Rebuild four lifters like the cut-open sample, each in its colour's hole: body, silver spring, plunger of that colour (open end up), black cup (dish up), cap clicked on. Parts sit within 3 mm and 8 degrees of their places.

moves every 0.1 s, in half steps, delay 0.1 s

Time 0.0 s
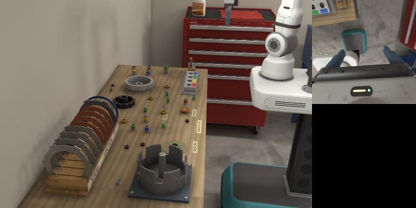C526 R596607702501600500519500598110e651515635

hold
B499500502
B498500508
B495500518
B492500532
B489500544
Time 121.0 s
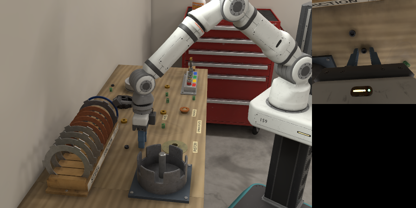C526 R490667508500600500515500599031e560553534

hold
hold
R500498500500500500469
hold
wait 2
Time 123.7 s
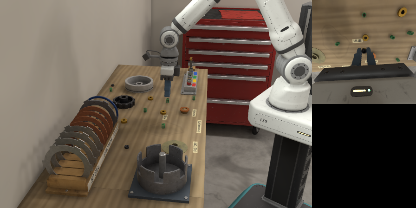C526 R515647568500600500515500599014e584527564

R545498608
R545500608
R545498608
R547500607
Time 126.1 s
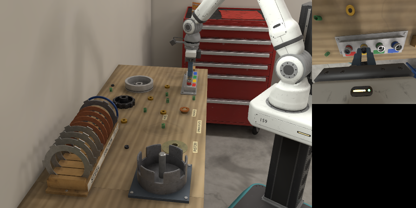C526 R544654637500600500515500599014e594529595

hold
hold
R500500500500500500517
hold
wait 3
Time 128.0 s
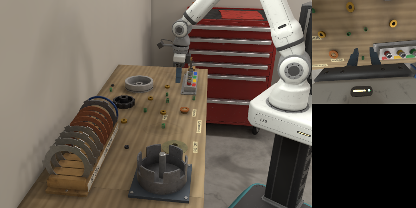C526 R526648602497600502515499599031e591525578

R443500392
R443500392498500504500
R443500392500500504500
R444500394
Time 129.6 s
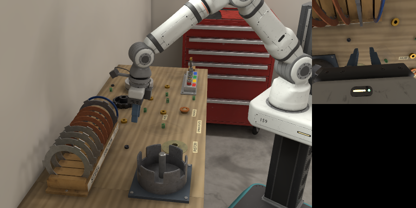C526 R484648518490599502515499599031e566544540

R473562451
R488552479
R497528495
hold
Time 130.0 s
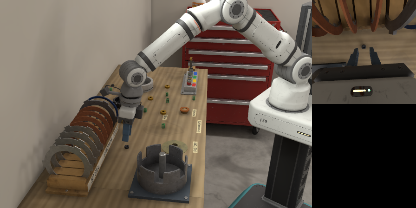C526 R477659504489599502515499599031e559555532

hold
hold
hold
hold
R501518502
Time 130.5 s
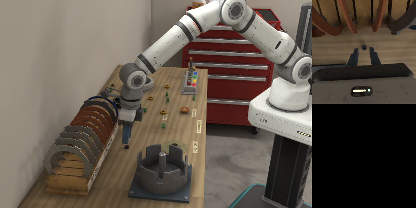C526 R476660504488599502515500599031e558555532

R501536502
R501542502
R500528500
R500514500
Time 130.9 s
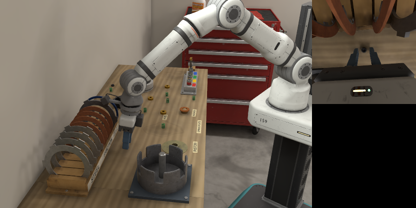C526 R477666504488599502515500599031e557558532

R500504500
hold
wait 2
R500500500500500500469
hold
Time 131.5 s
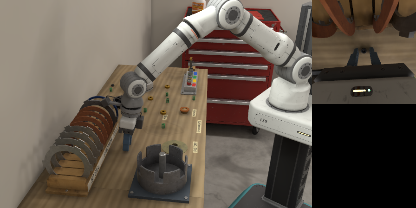C526 R477667504488599502515500599031e556559532

hold
hold
hold
hold
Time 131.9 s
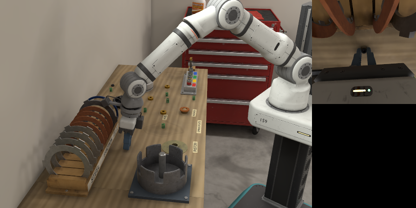C526 R477668504488599502515500599014e556559532

R500484500
R500458500
R505428509
R511410523
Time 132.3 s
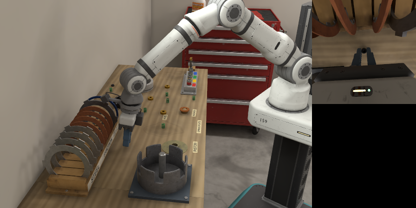C526 R477662504488599502515500599014e557557532

R524414549
R537438574500500500500
R546466594
R549486603
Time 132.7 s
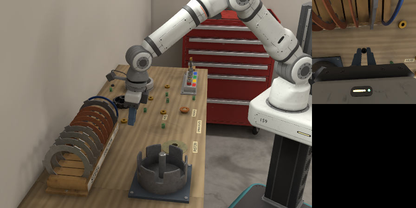C526 R482648515488599502515500599014e565546538

R550496605
R552500604
R551500602
R550500605
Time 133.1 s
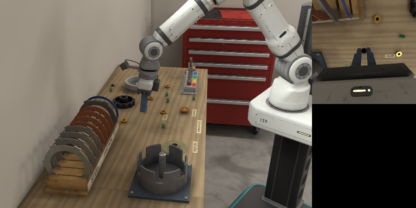C526 R492647536488599502515500599014e573536549

R550500605
R550498605
R552498604
R549500603
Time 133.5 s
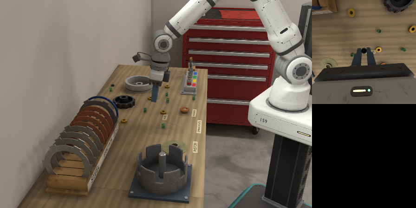C526 R502647557488599501515500599014e580530558

R549500603
R550500605
R552500604
R552500604
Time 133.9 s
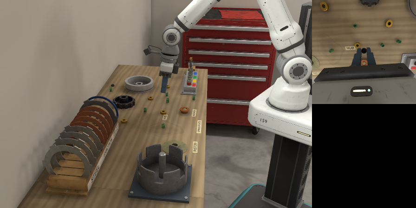C526 R512647578488599501515501599014e586526567

R550500605
R550500605
R550500605
R551500602
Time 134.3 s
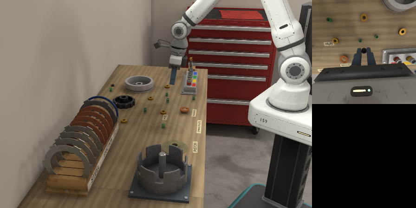C526 R522647599488599501515501599014e592525575

R551498602
R550498605503500501500
R550500605
R550500605
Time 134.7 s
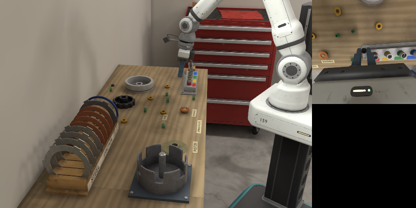C526 R532647619487599501514500599014e596524583

R550500605
R552500604
R547500595
R540500579
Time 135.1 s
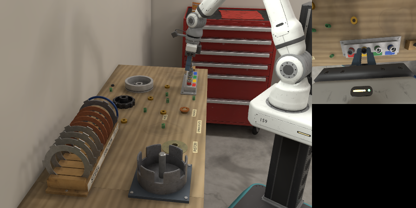C526 R542647640487599501514500599014e599525592

R524500553
R513500525
hold
hold
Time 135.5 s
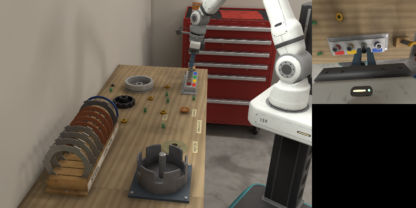C526 R546647650488599502514500599014e600527597

hold
R499514498
R499528498
R499532498
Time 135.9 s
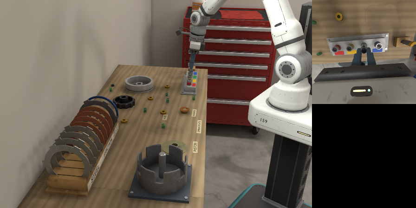C526 R546648649488599502515500599014e600527598

R498526501
R500518500
R500514500
hold
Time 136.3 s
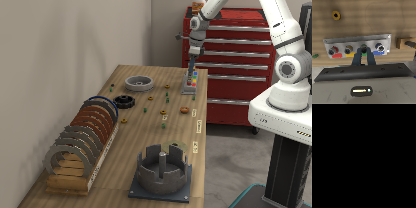C526 R546653649488599502514500599014e598529600

hold
hold
R500500500500500500517
hold
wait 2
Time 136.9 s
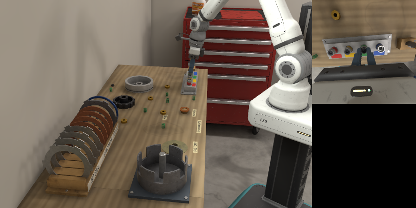C526 R546654649488599502514500599018e597529601

hold
hold
R497496499
R489480497
R472462496
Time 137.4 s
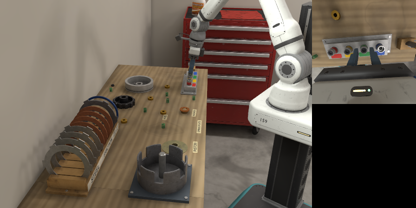C526 R546654649488599502515500599031e597529601

R438464493
R404478491
R384494489
R382498489
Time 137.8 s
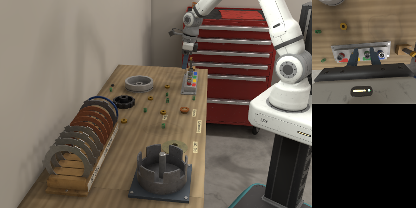C526 R535648648488599502515500599031e594530598

R385498486499500503500
R384500489
R384500489
R383500488501500502500
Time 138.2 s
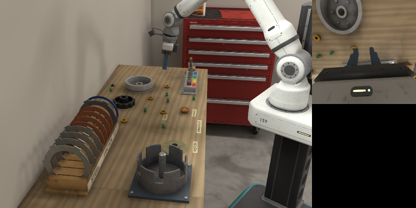C526 R511648646487599502515500599031e581537599

R383500488
R386500488500500504500
R384500489
R384500489
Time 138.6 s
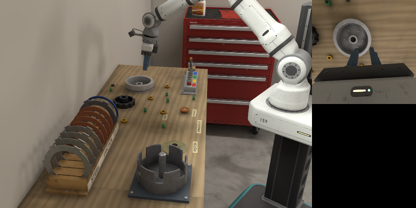C526 R488648643487599502515500599031e568548600

R383502488
R386506488
R392522490
R403542492502500503500
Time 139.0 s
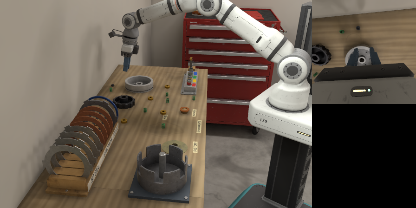C526 R465648640486599502515500599031e554566600

R431558494
R463558496
R487536501499500503500
hold
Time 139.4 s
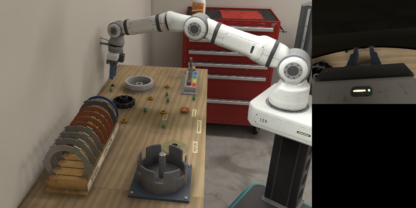C526 R451658639485599503515499599031e544588600

R498500501
hold
hold
R503518501
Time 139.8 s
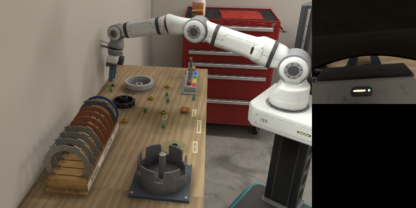C526 R450660639484599502515500599031e544590601

R507536500
R507542500
R503528501
R500514500
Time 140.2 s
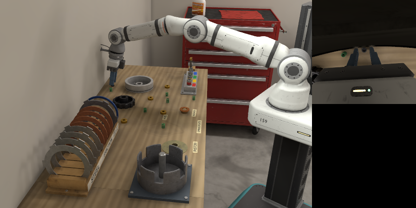C526 R451666639484599502515500599031e544590601

hold
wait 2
R500500500500500500469
hold
hold
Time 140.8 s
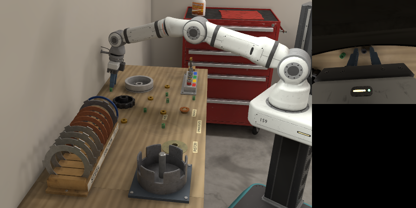C526 R451667639484599502515500599031e544591601

hold
hold
hold
R500486500
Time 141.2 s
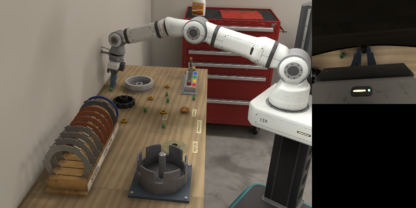C526 R451668639484599502515500599014e544591601

R500462500
R508432502
R524412505
R547414512
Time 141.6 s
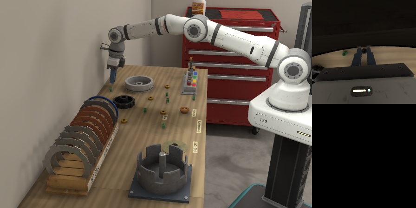C526 R452661639484599502515500599014e545587601

R575434516
R597462522
R607482523
R610494525
